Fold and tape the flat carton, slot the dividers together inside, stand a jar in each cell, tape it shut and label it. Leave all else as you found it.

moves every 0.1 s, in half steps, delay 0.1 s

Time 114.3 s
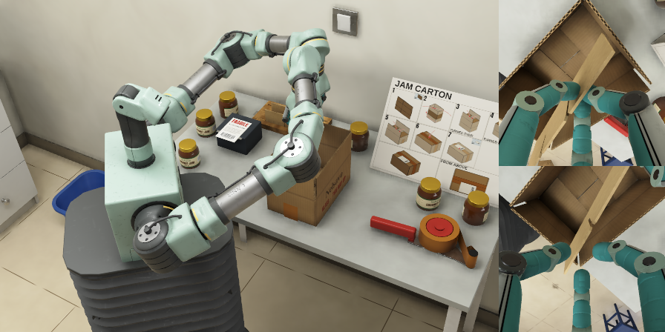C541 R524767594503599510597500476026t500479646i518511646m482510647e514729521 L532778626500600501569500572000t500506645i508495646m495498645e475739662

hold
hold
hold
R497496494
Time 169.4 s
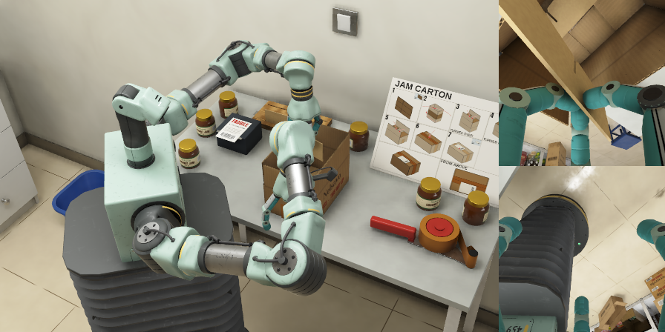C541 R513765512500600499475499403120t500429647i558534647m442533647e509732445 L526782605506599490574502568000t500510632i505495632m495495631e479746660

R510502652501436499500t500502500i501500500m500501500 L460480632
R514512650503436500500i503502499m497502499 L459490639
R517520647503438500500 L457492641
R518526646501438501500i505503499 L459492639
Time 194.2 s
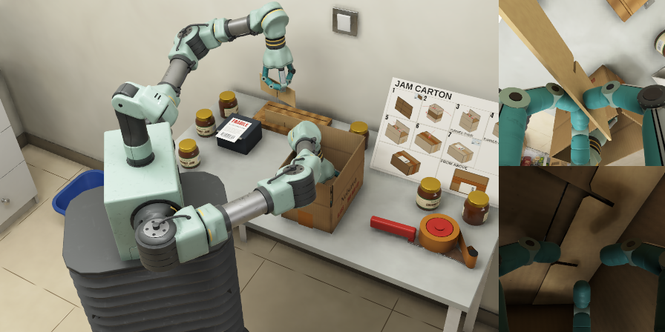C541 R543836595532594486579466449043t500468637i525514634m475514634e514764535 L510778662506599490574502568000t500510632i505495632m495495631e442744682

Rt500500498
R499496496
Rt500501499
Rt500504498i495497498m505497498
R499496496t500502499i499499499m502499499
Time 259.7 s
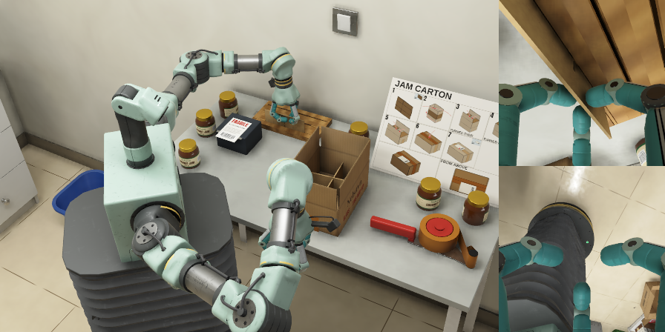C541 R510768482500600500436500423040t500472633i524514633m475514633e492739421 L516830690509599495552500586009t500512632i511494633m489493633e441767684

Lt500501500i499500500m504503500
Lm505503500
Li501500499m505503499
Lt500491495i489507492m509506492
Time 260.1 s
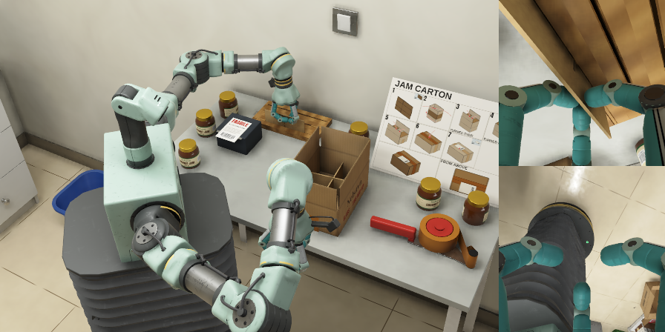C541 R510768482500600500436500423040t500472633i524514633m475514633e492739421 L516830690509599495552500586005t500512633i509494633m492495634e441766684

Lt500483488i480512482m517510481
L499490499t500478483i475514474m522514473
L499454499t500480484i477514475
L500410497
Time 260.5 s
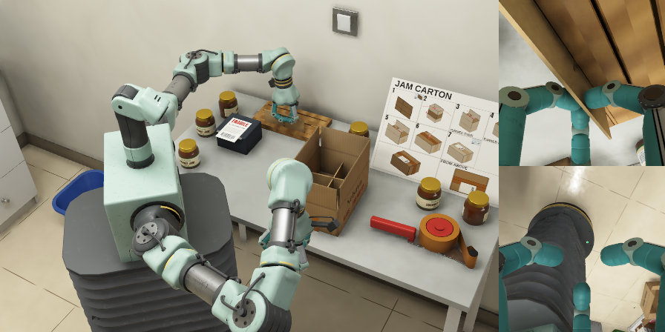C541 R510768482500600500436500423040t500472633i524514633m475514633e492739421 L516830690509599495552500586000t500510632i506495631m495495632e441766684

L503378486t500480483
L506368472
L511372448
L516380427
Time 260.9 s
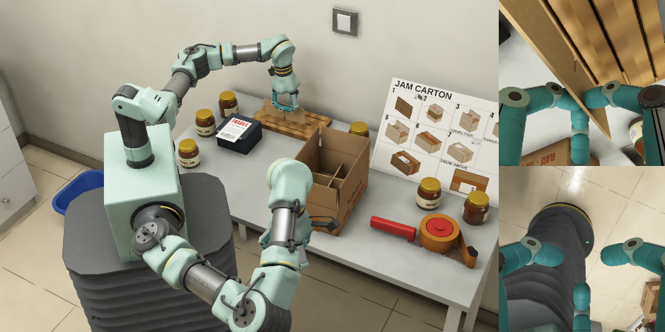C541 R510768482500600500436500423040t500472633i524514633m475514633e492739421 L517816689509599495552500586000t500510632i506495631m495495632e441761684

L520386411
L522390401
L523396397
L522402393
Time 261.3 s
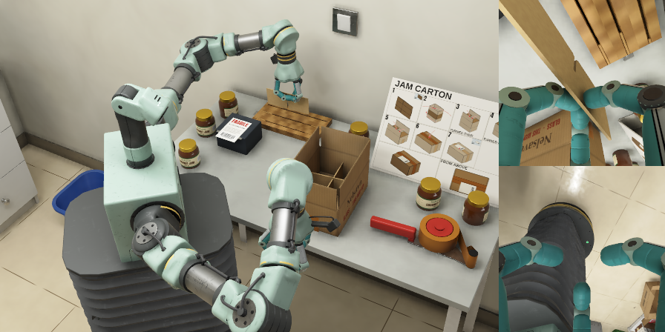C541 R510768482500600500436500423040t500472633i524514633m475514633e492739421 L520798677509599495552500586000t500510632i506495631m495495632e445754682

L524416389
L525430382500502500500
L527450375500506500500
L528466368500510500500
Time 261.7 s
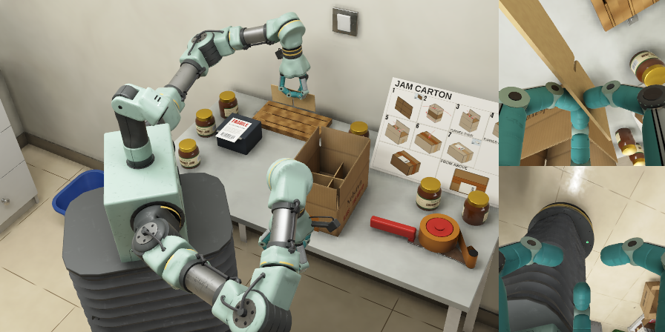C541 R510768482500600500436500423040t500472633i524514633m475514633e492739421 L524784660509599495552500585000t500510632i506495631m495495632e453747678

L530482361499512501500
L530490358497512500500
L530496355497512500500
L530498355499514499500
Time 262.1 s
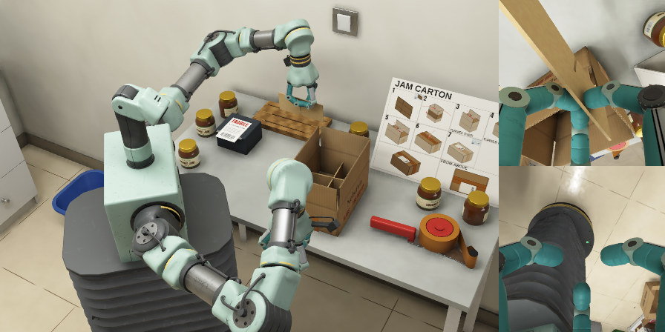C541 R510769482500600500436500423040t500472633i524514633m475514633e492739421 L529780639508599494556500583000t500510632i506495631m495495632e464744672

L530498355500514500500
L530498355500514500500
L530498355500512500500
L530498358499512499500
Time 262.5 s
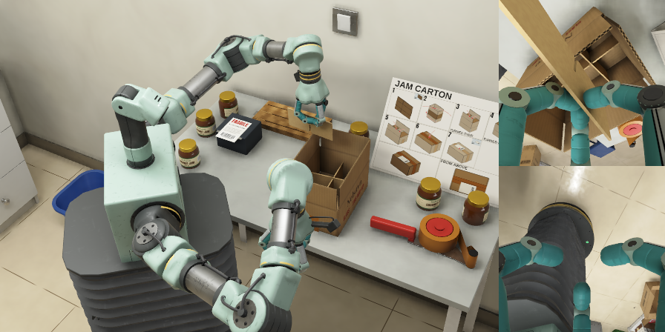C541 R510769481500600500436500423040t500472633i524514633m475514633e492739421 L534780617508599494562500578000t500510632i506495631m495495632e477744662

L530498358499512499500
L528498365499512499500
L520498400
L510498441
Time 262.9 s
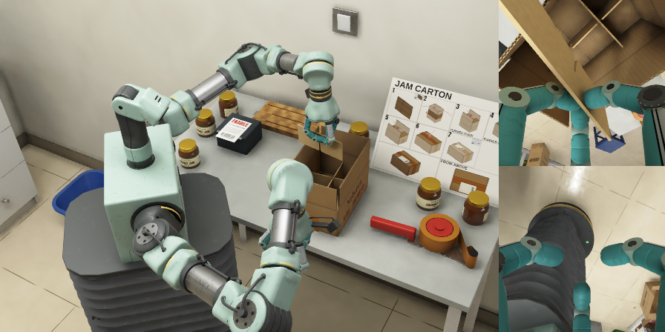C541 R510769481500600500436500423040t500472633i524514633m475514633e492739421 L539780595508599493567500574000t500510632i506495631m495495632e489743648

hold
hold
hold
hold
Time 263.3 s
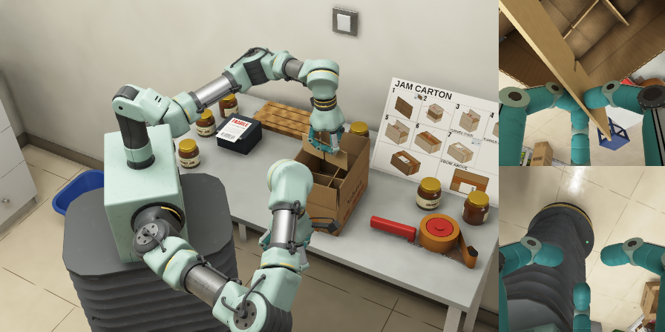C541 R510769481500600500436500423040t500472633i524514633m475514633e492739421 L541780587508599493569500573000t500510632i506495631m495495632e492743643

hold
hold
L498498504
hold
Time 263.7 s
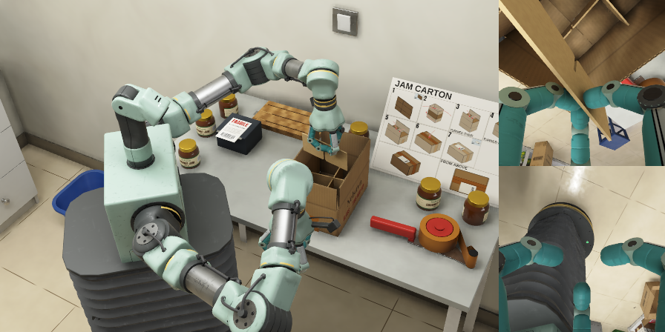C541 R510769481500600500436500423040t500472633i524514633m475514633e492739421 L541781587508599493569500573000t500510632i506495631m495495632e492743642

L498498507
hold
L497498503
hold
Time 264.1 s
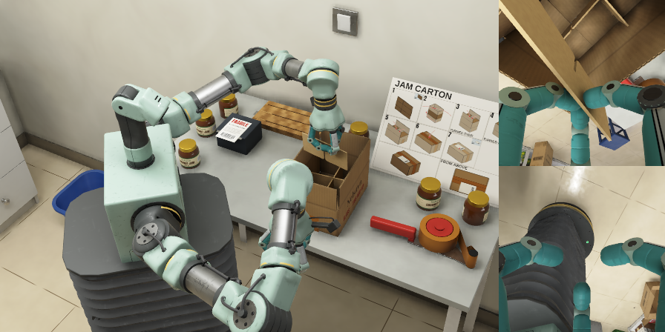C541 R510769481500600500436500423040t500472633i524514633m475514633e492739421 L541781587508599493569500573000t500510632i506495631m495495632e492743643

hold
L496538501500500503500
L496576501498498504500
L496612501
L497624503498496504500
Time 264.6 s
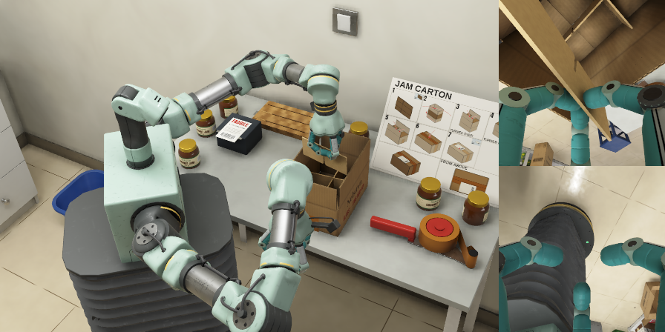C541 R510769481500600500436500423040t500472633i524514633m475514633e492739421 L541787587506600493568501573000t500510632i506495631m495495632e493745643

L496628501498496504500
L496622501500496506500
L496590498498498504500
hold
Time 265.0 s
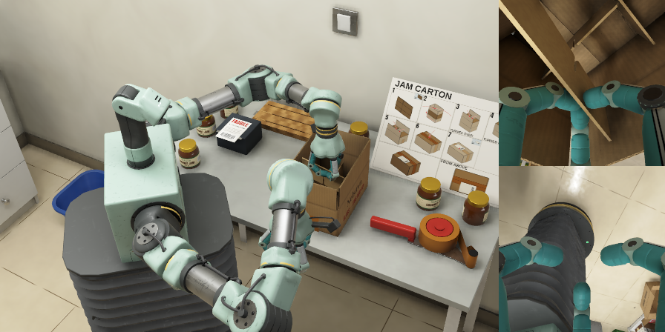C541 R510769481500600500436500423040t500472633i524514633m475514633e492739421 L540809587503600492567504575000t500510632i506495631m495495632e493761645

L497520500
hold
hold
hold
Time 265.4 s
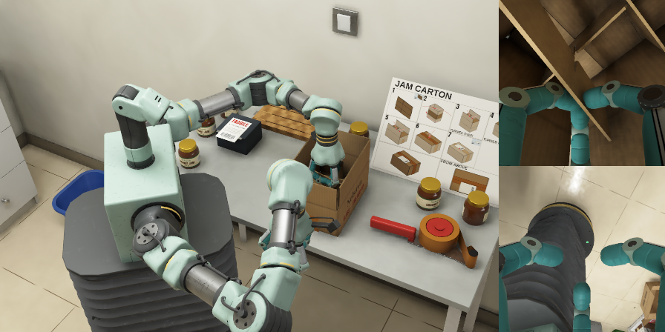C541 R510769481500600500436500423040t500472633i524514633m475514633e492739421 L540811587503600492567504575000t500510632i506495631m495495632e493763645

L499512501500492500500
L499526501500484500500
L500538503500474500500
L500542503500470500500
L501540504500470500500
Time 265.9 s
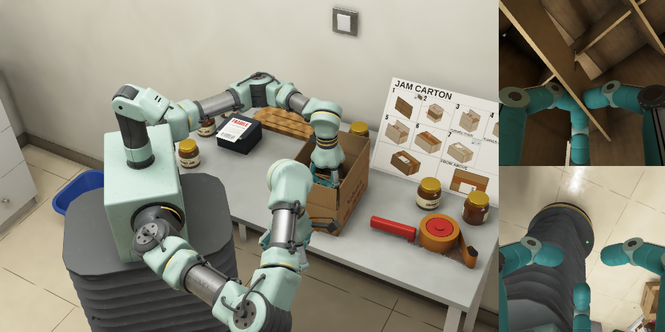C541 R510769481500600500436500423040t500472633i524514633m475514633e492739421 L541815587503600492562504579000t500510632i506495631m495495632e493766645

L501536504500474500500
L500532503500482497500
L499530501
L499530501
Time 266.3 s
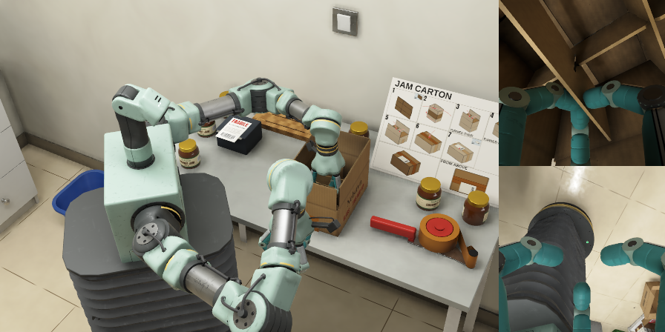C541 R510769481500600500436500423040t500472633i524514633m475514633e492739421 L541821588504600493549504587000t500510632i506495631m495495632e493771645

L499528501500498500500
L497520503
hold
hold
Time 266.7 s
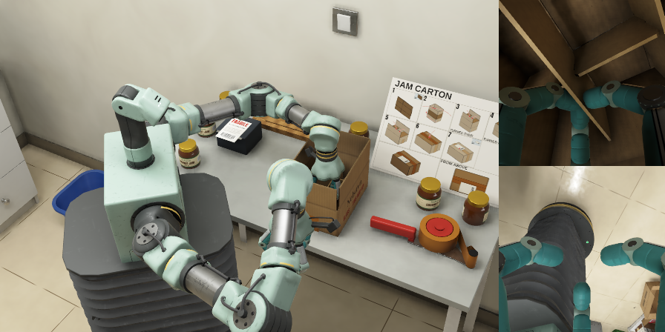C541 R510769481500600500436500423040t500472633i524514633m475514633e492739421 L541826588505600493548504588000t500510632i506495632m495495632e492774645

hold
hold
Lt500489493i487508489m513508489
Lt500501500i499500500m501500500
Lt500502500i501499500m499499500
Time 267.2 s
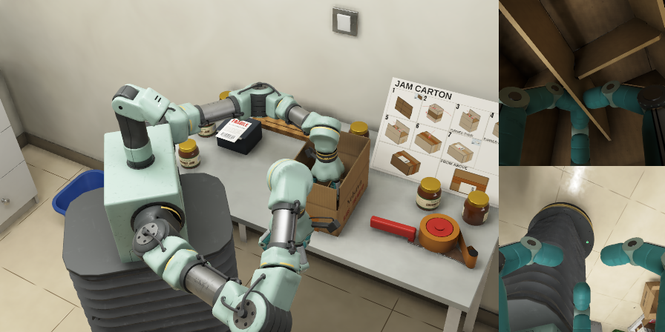C541 R510769481500600500436500423040t500472633i524514633m475514633e492739421 L541826588505600493548504588000t500510632i506495632m495495632e492774645

Lt500503500i502499500m498499500
Lt500504499i503498499m497498499
Lt500506500i506497500m493497500
Lt500504500
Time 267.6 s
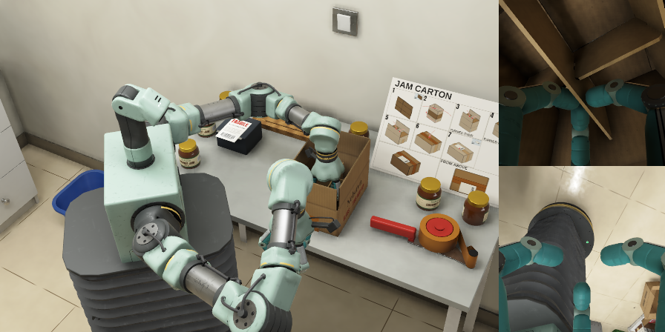C541 R510769481500600500436500423040t500472633i524514633m475514633e492739421 L541826588505600493548504588007t500514632i509493632m492494632e492774645

hold
Li503500501m497499500
Lm498500500
L499496501
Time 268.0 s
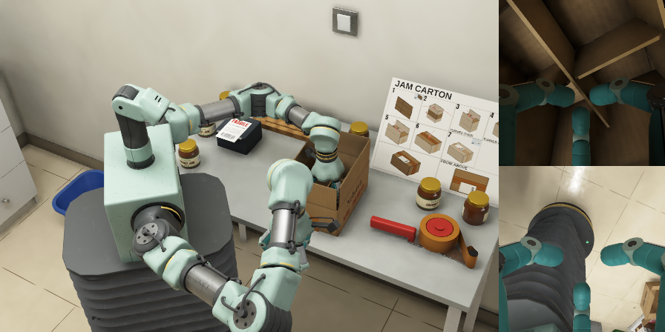C541 R510769481500600500436500423040t500472633i524514633m475514633e492739421 L541826588505600493548504588017t500517633i514492633m486491633e492774645

hold
hold
L499496501
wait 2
L496472504
L493444507
L487406512e501452507
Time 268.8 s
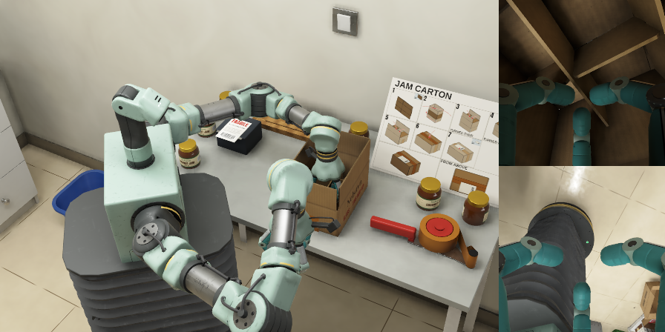C541 R510769481500600500436500423040t500472633i524514633m475514633e492739421 L541825588505600493548504588017t500517633i514492633m486492633e492774645

L480382517e495434515
L481364518
L484358515
L490354510
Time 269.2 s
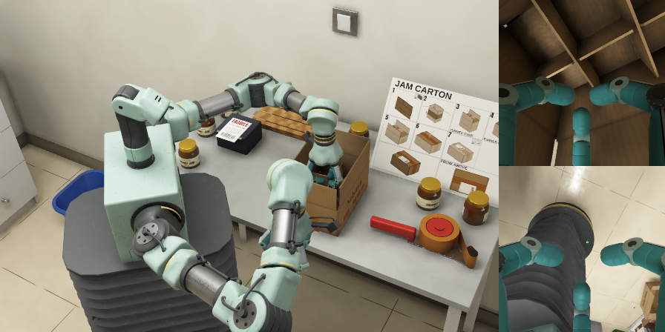C541 R510769481500600500436500423040t500472633i524514633m475514633e492739421 L539810590505600493548504588017t500517633i514492633m486492633e492764647

L493352507
R499498501 L493352504
L493358504
L494394503
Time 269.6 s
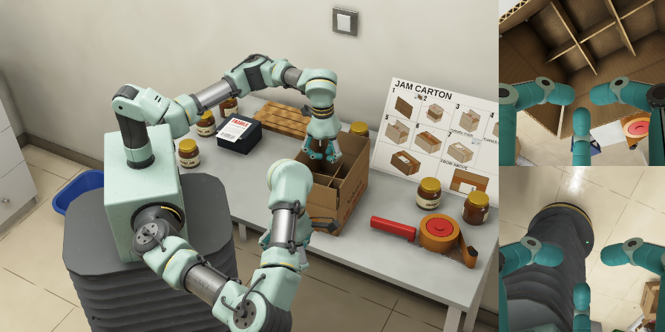C541 R510769481500600500436500423040t500472633i524514633m475514633e492739421 L539787591505600493548504588017t500517633i514492633m486492633e491749646

hold
hold
hold
hold
